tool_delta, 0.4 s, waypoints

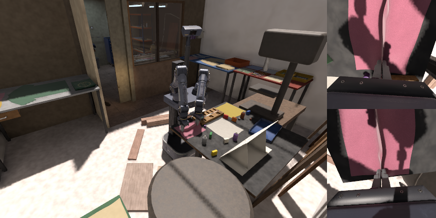R 170 919 1183, 0 100 0, 53 0 -85, 2. L 318 920 1275, 0 100 0, -53 0 85, 2. Base. Camera 1759, 0 51 86, 100 0 0

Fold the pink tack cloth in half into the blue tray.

R500500461500500500499 L499500461500500500498 B500500500
